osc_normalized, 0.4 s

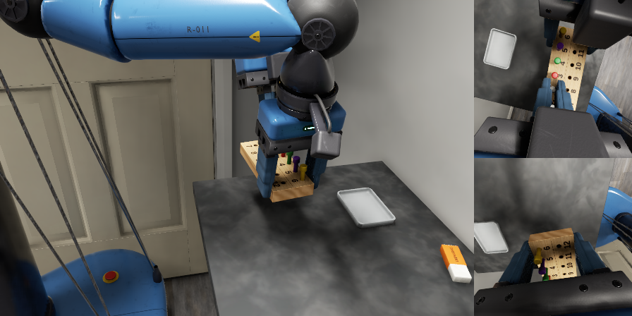R 444 -346 107, -2 17 -99, -99 -11 0, 60. L 454 -259 135, 5 -42 -91, -99 -11 0, 10. Camera 282 -778 418, 18 84 -52, 98 -20 0

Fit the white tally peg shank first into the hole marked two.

[0.000, 0.000, 0.000, 0.000, 0.000, 0.000, -0.06, 0.001, 0.001, -0.017, 0.004, -0.001, 0.002, 0.58]
